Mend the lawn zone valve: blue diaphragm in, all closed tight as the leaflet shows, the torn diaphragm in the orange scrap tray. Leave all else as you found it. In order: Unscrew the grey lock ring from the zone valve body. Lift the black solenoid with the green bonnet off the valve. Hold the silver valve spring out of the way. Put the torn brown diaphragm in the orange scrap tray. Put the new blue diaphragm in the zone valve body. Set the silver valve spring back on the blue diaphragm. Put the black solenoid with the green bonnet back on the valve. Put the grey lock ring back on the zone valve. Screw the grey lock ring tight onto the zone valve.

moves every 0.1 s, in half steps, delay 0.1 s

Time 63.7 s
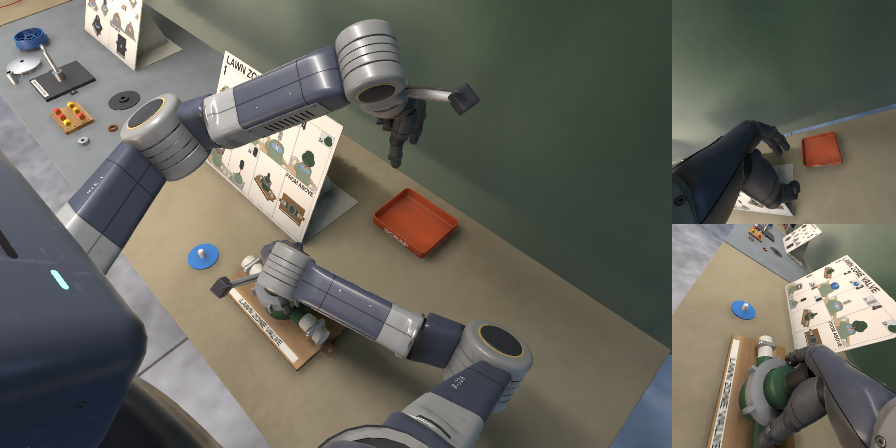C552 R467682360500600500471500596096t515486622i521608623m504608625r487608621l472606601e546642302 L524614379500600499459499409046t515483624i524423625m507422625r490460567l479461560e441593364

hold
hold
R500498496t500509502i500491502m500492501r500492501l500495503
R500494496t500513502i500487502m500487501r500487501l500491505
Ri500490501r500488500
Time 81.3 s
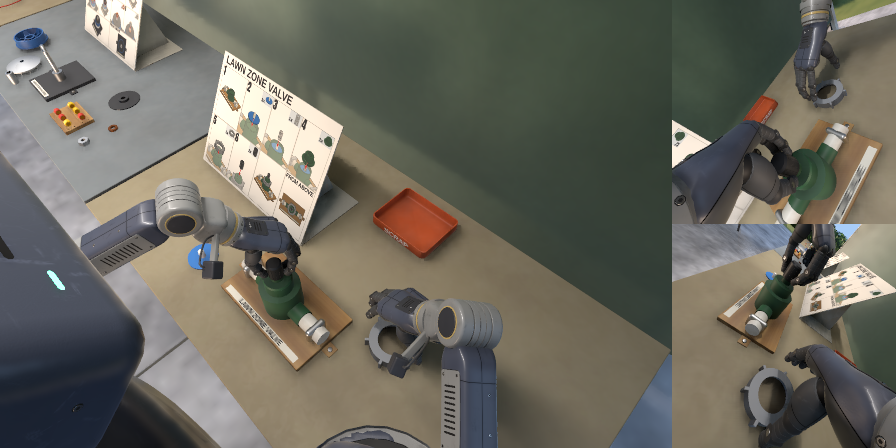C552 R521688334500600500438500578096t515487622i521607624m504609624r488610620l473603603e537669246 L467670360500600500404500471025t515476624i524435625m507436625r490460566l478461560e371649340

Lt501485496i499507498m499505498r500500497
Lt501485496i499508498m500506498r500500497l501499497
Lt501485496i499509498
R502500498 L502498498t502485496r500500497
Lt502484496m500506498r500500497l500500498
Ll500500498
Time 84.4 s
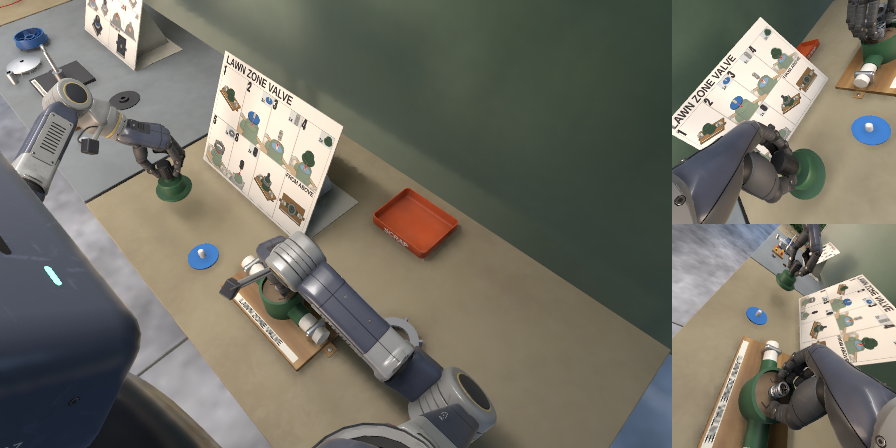C552 R466680360500600500454500589035t515521624i521572625m504572625r488573622l473575609e536658292 L398672429500600500404500471022t515473624i524435625m505437625r489458556l478458551e363629349

L502566496
L502546496
L502534496
L502520498
hold
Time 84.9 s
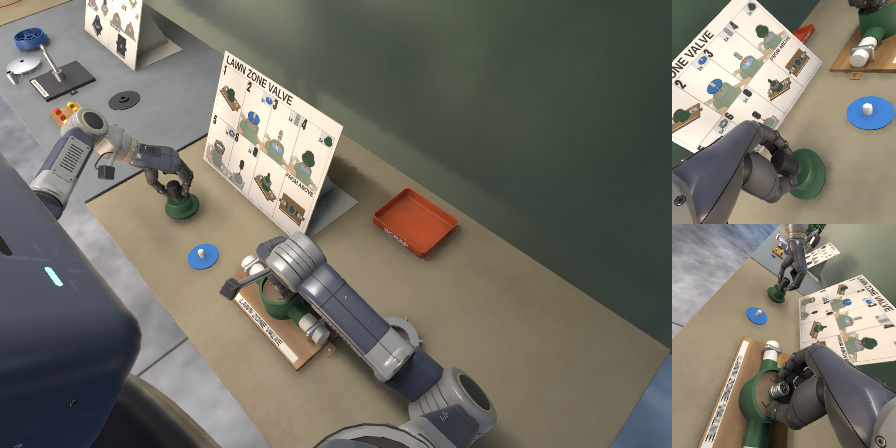C552 R466680360500600500454500589035t515521624i521572625m504572625r488573622l473575609e536658292 L398687429500600500404500471022t515473624i524435625m505437625r489458556l478458551e367635348

hold
R500500498t500504500i500497500m500497500r500496500l500496500 L500500496t501484496i498509497m500506498
R500502498i500496500m500496500r500495500l500495500 Lt500495499i499503499m500502499
Rt500504500m500496500r500495500 Lt500501500i500499500m500499500
Rt500504500i500496500m500496500r500495500l500495500 L500498496t500502500i500498500m500498500
Ri500496500m500496500r500495500l500495500 Lt500503500i500497500m500497500
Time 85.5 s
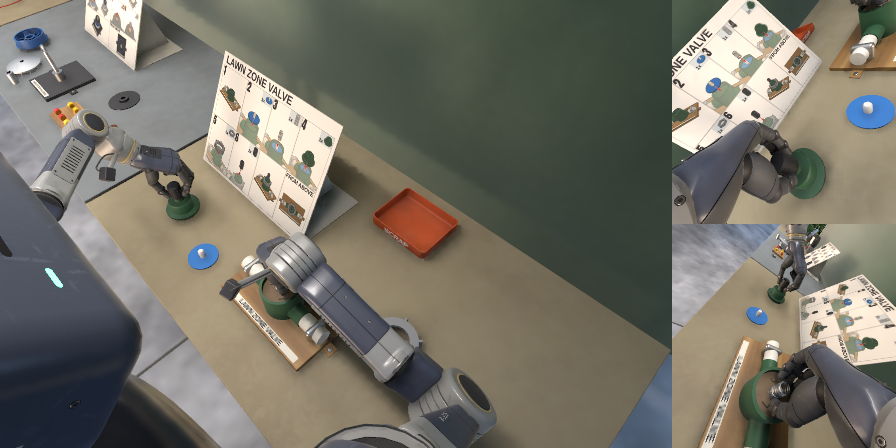C552 R466680360500600500454500589028t515525624i521568625m504569625r488568622l473571609e536658292 L398687429500600501404500471024t515474624i523434625m505436625r489458556l478458551e368636348

Rt500503500i500496500m500496500r500495500l500495500 L502494498e498490504
Rt499503500i500496500m500496500r500495500l500495500 L502478498i500498500m500498500
Rt499504500i500496500m500496500r500495500l500495500 L502458496500500500500m500498500r500501502l500501501
Ri500496500m500496500r500495500l500495500 L509436487i500499500m500497500r501503503l500500503
Rt500504500i500496500m500496500r500495500l500495500 L519422479i500499500r500502506l500501504
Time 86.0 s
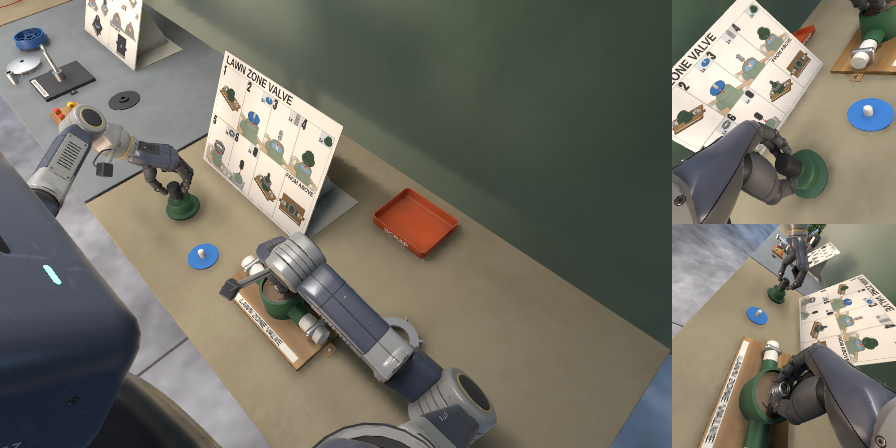C552 R466681360500600500454500589018t515530624i521563625m504563625r488561622l472563609e536658291 L398683429500600500404500471030t515477624i523431625m505432625r489458556l478458551e366633348

Rt500499500i500501500m500496500r500495500l500495500 L538436460r500501504
Rm500495500r500495500l500495500 L559460439m501499501r500500503l501502505e478514471
Rt501504499i500497499m500500499r500499500l500498500 L570482428r500500502l501502503e482524467
Rt501509498i500495499 L572492426r500500502l501501503e490530468
Rt500507499i500496500m500502500l500501500 L574496426r500500502e498532472
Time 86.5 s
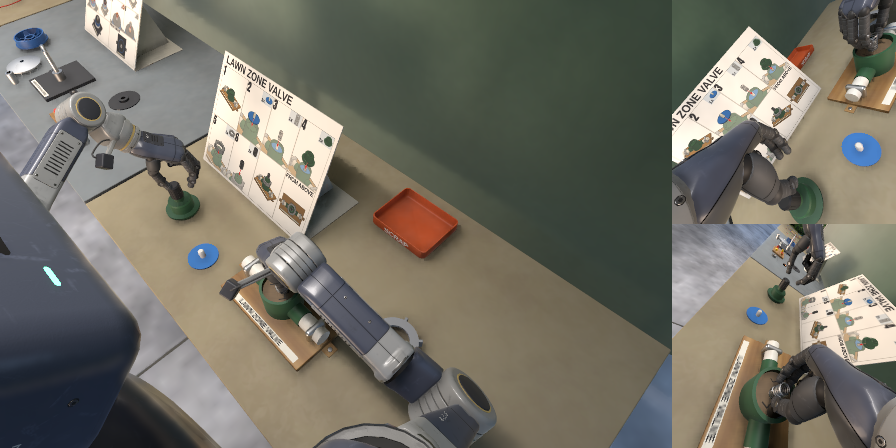C552 R466680360500600500454500589016t515529624i521562625m504558625r487554622l472556609e536658292 L409670417499600501404500471032t515477624i524430625m506429625r490460562l478461557e360635341

R502496498i500498500 L572496426r500500502l500500502e501528476
R502478498t500504499i500497499m500498500 L572498426r500500502e503524480
R502458496i500496499 L572498426e507522484
R510444491 L572496426e509522487
R523442485 L572496426e512520493
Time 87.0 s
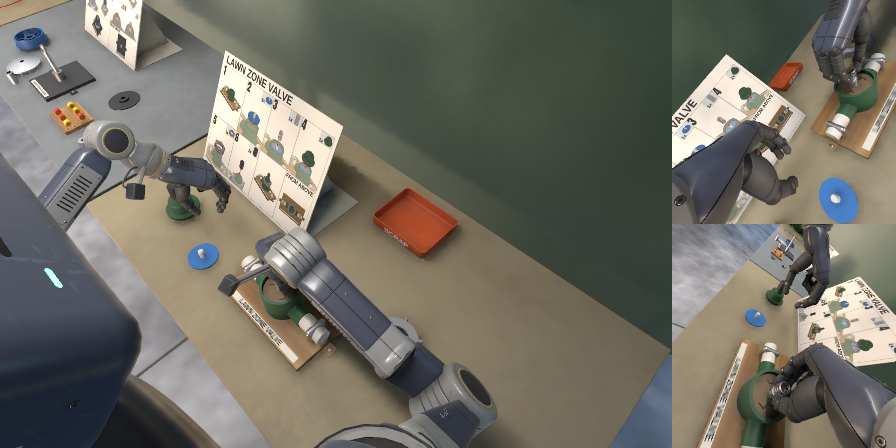C552 R467676360500600500454500589014t515531624i521561626m504560625r487555622l472557609e536656294 L430669397499600500404500471032t515477624i524430625m506429626r490460565l478461560e360643334

R552462469 L574496424r500500501e514518499
R580486454 L574496424e518516503
R591502445 L574496424e523514509
R593506443t501507498i499495498m501498499r500499500l500499500 L574496426e527512515
R593506443t501508498m501497499 L572498426e531514518
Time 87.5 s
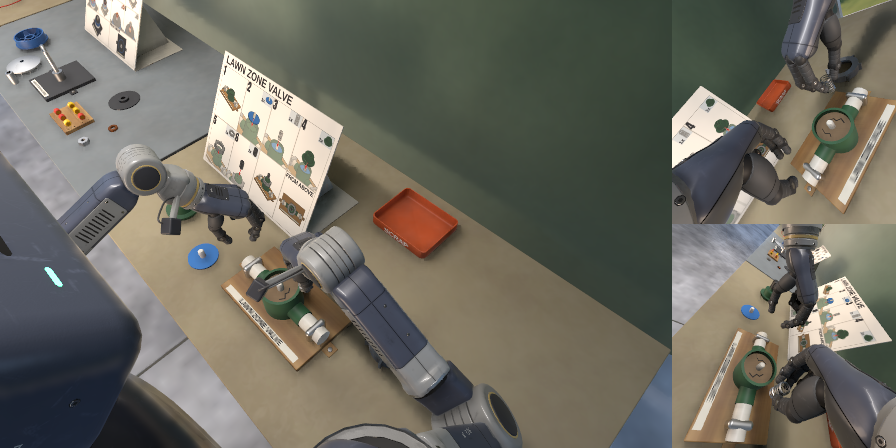C552 R482668351500600501455499589014t515531624i522561626m504560625r487555622l472557609e544658283 L450669377500600500404500471032t515477624i524430625m506429626r490460566l478461560e365648334

R593508443 L568504430e535514518
R593508445 L555524443e530522504
R591506445i500495499 L540546458e521528485
R583508447 L521552475e509526475
R574506454 L506544492
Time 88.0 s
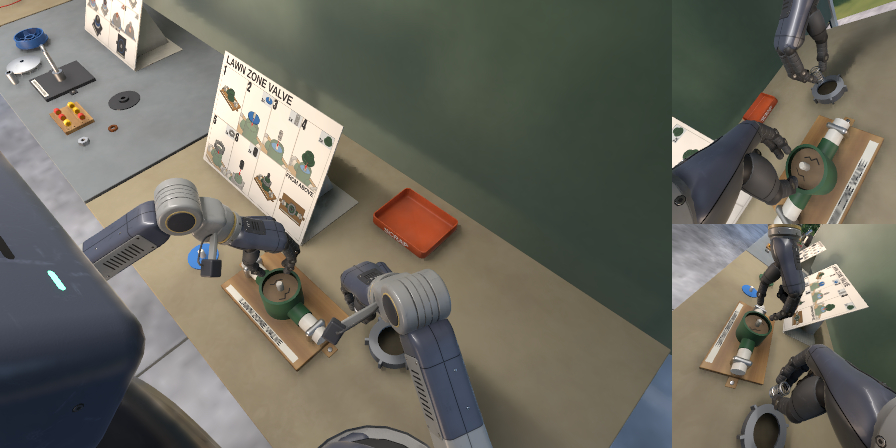C552 R508670337500600501454499589013t515532624i521561625m504560625r487554622l472556609e544665257 L466674361499600500404499471032t515477624i524430625m506429626r490460566l478461560e373653336

R556504465 L498536498
R537504478 L498528500
R517502489 L500516500
hold
hold
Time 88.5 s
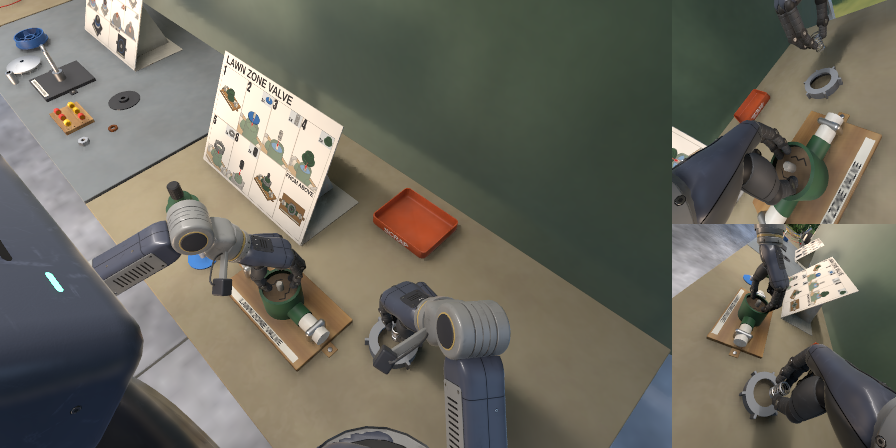C552 R521671329500600500454500589013t515532624i521561626m504560625r487554622l472556609e541667246 L467683360500600500404500471032t515477624i524430625m506430625r490460566l478461560e373656331

hold
L498500498t500496500i500505500m500505500
L498502498
Lt500496500i500505500m500505500
Lt500497500i500505500m500505500
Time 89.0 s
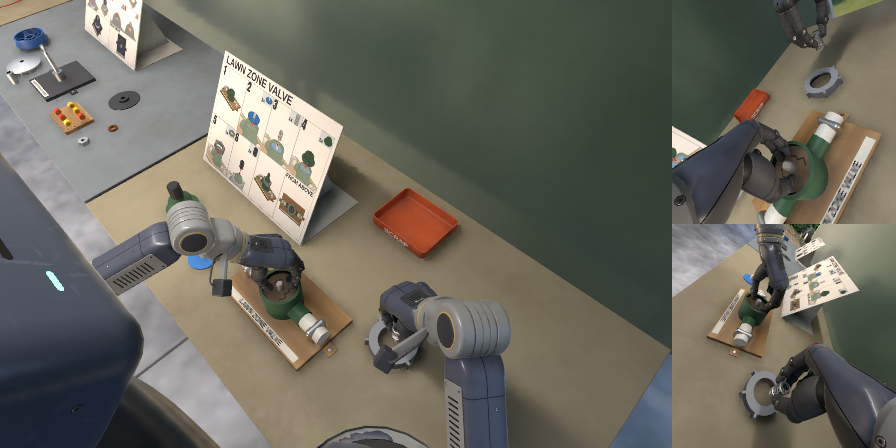C552 R521671329500600500454500589013t515532624i521561626m504560625r487554622l472556609e541666246 L467683360500600500404500471025t515474624i524434625m506434625r490460566l478461560e372657330

L500500498t500497500i500505500m500505500
Lt500497500i500505500m500505500
Lt500496500i500505500m500506500
Lt500496500i500505500m500506500
Lt500496500i500505500m500506500
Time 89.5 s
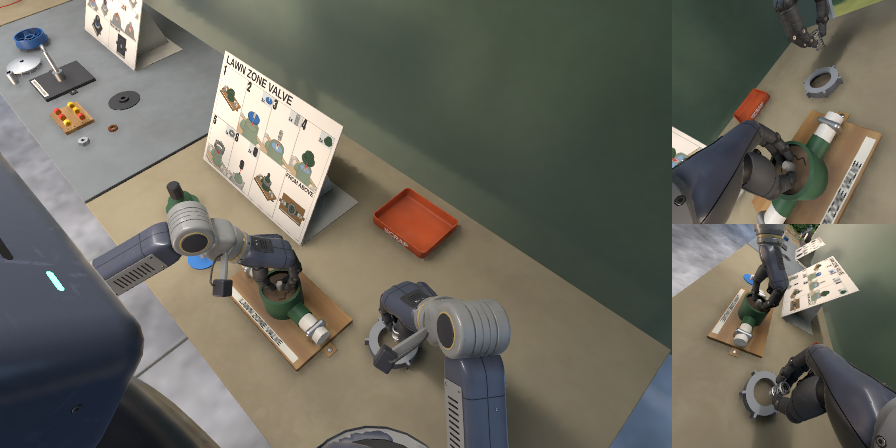C552 R521671329500600500454500589013t515532624i521561626m504560625r487554622l472556609e541666246 L467684360500600500404500471013t515469624i524441625m507442626r490460566l478461560e373657330

Lt500496500i500505500m500506500
Lt500501500m500505500
Lt500495499i499503499m500502498r500500499l501500499
Lt501488497i499504498m499504497r500500497l501500497
L498496498t502483494i499505497m499505496
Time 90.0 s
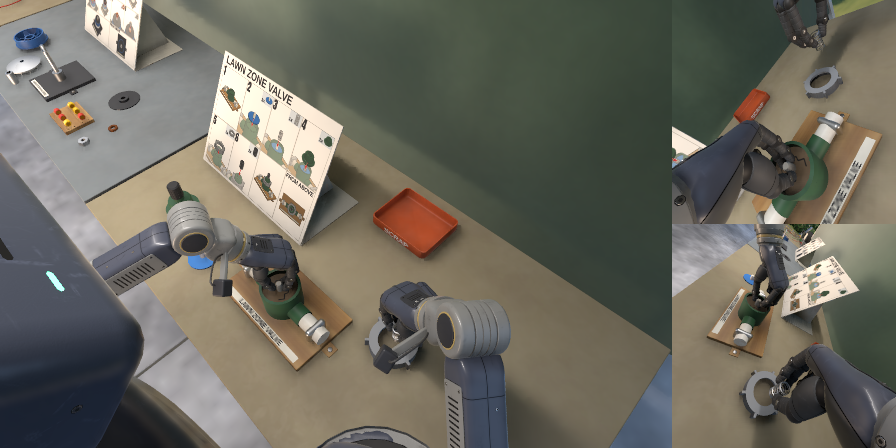C552 R521671329500600500454500589013t515532624i521561626m504560625r487554622l472556609e541666246 L467683360500600500404500471007t515469625i524445626m507447626r490460566l479461559e373657330

Rt502507499i499494498 L500480498t502485495r500500497
L504462502500498498500t501486496i498509497m500506498r500500497l501500497
L523452515502496498500i497511497m500506498
L546452530502494496500r500500497
Rt500507498i500495498m500499499 L566470544502492492500t501485495i498509497m500504498r500500497l500500498
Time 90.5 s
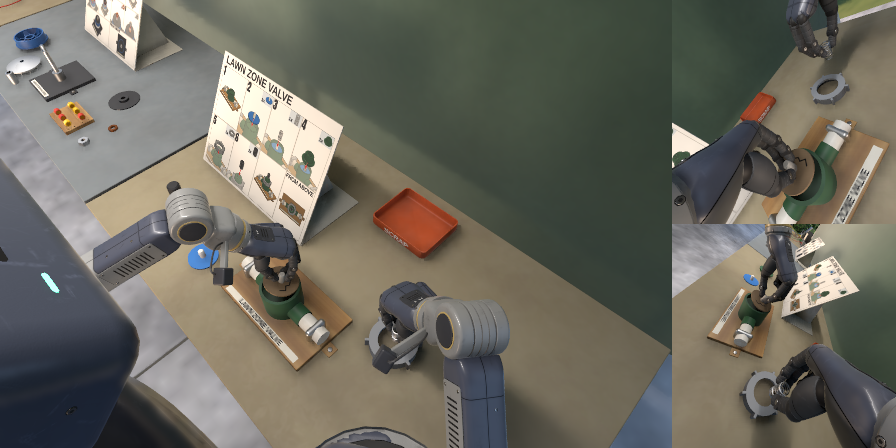C552 R521671329500600500454500589013t516531625i521560626m504559625r487554622l472556609e541666246 L470675363501600501405501469004t515466624i524444626m506449625r490460561l479461555e375655335

Rt500506499i500496499 L579492554504490492500e555486551
L581502556504488492500r500499497l500499498e559486547
L579502554504488492500e560486539
Rt500506498 L579502554506488492500e562486533
L581504556506488492500i497510496m499504498r500499499l500499499e564484531
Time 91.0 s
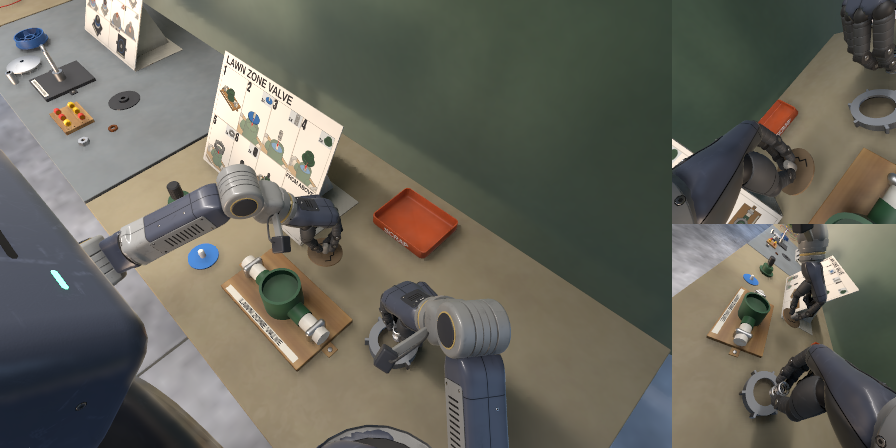C552 R521671329500600500454500589014t515531625i521561626m504560625r487554622l472556609e541667246 L492674378507600503409507460004t515466624i525445626m507449625r490460557l479460552e390650350

L581504558505488490500e566484526
L579504558505488490500e565482523
L579504556506486492500r499499499l500499499e569478520
L579504556506486492500
L579502556508488492500
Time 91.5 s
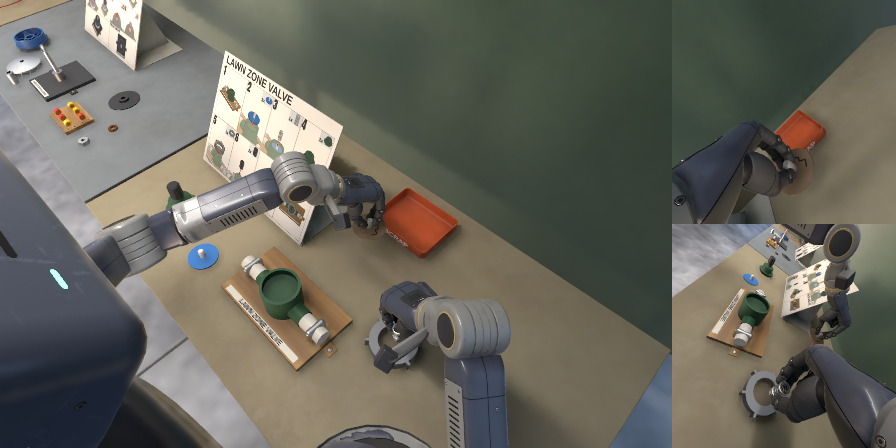C552 R521671329500600500454500589014t515531624i521561626m504560625r487554622l472556609e541666246 L515675394513599507415515450004t515466624i524445626m506449625r490459556l478458551e409644357

L579504556508488492500m500503498r500498499
L577514554506488492500
L571528550506490494500
L546552534506492496500
L519570517
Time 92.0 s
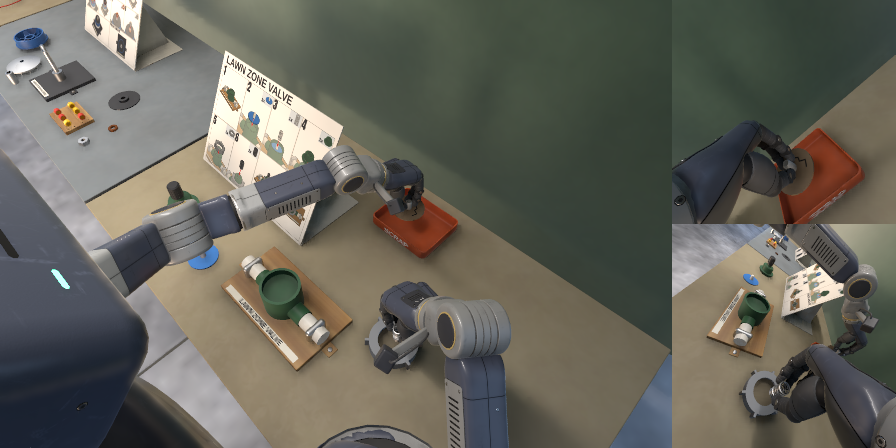C552 R522671329500600500454500589014t515531624i521561626m504560625r487554622l472556609e541666246 L536680408518598513421522443004t515466624i524444626m506448625r490457555l478458551e431637358

L500568506
L494550502e508508492
L494538500
L496528498
L498514496
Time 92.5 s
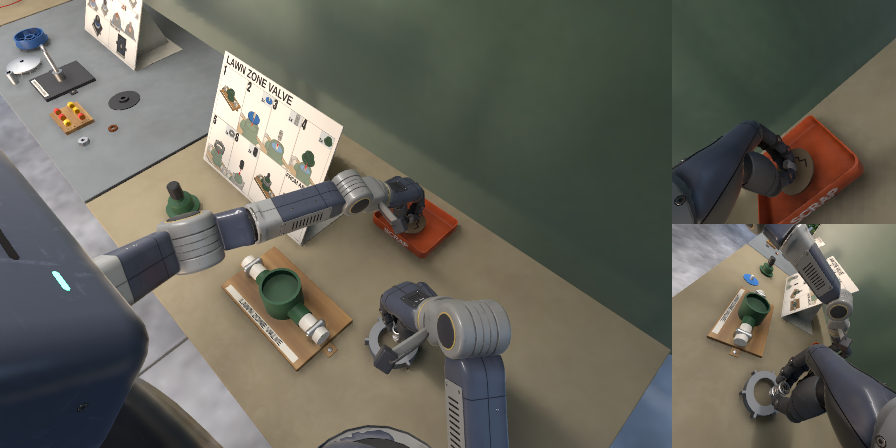C552 R521671329500600500454500589014t515531624i521561626m504560625r487554622l472556609e541667246 L537695410519597514422523442004t515466624i524444626m506448625r490457555l478458551e437640355

L498502498t501486495m500503499
hold
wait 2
L496498498
hold
L496498498
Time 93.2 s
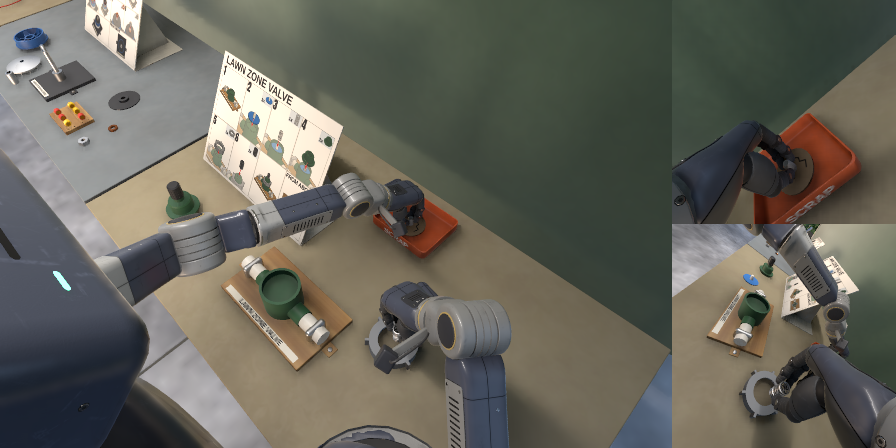C552 R522671329500600500454500589014t515531624i521561626m504560625r487554622l472556609e541667246 L537696410519597514422523442004t515465624i524444626m506448625r490457555l478458551e437640354

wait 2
L498496498t501493498i499506498m500501500
Lt501500500i500501500m500501500
L498496498t500501500i500498500m500498500
L496494498t500502500i500497500m500497500
L496478498t499503500i500496500m500495500
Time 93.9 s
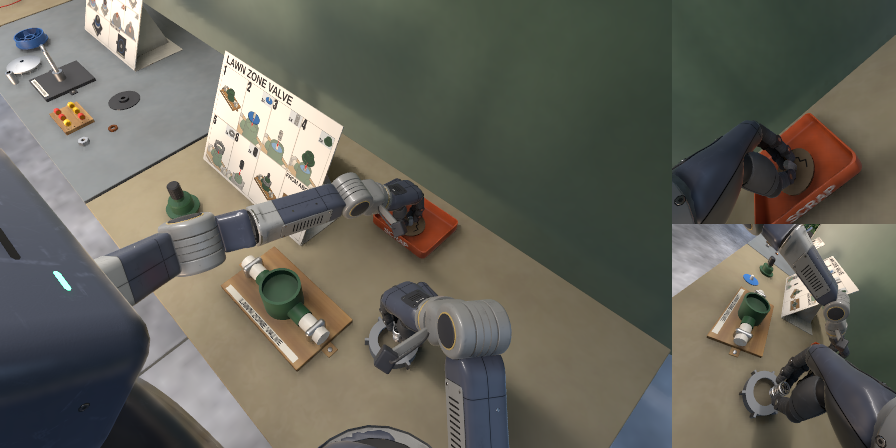C552 R522671329500600500454500589014t515531624i521561626m504560625r487554622l472556609e541667246 L537696410519597514422523442007t515467624i525443626m506448625r490457555l478458551e437640354

Rm500499501 L496458496t500508500i500490500m500488500r500501502l500501501
L488434493t500510500i499488499m500486500r500502506l501503503
L473424485500498500500t500505500i499491499r500501504l500501504
L448440469498496502500i499496499r500503504l500501503
L425468452496496504500r500501505l500501506e424524504
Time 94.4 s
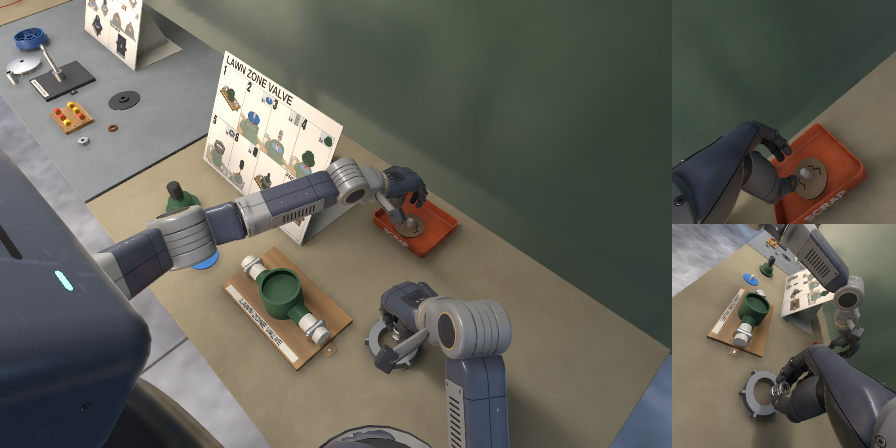C552 R522671329500600500454500589014t515531624i521561626m504560626r487554622l472556609e541667246 L535685409519597514422524442027t515476624i524432626m506434625r490459559l478460553e431639357

L413488445496496504500e418534494
L411498443496496504500e423540482
L411502443496494504500r500500502e428542472
L411502445496494504500e432538466
Rt500505499m500498499 L411504445494496506500e434536462
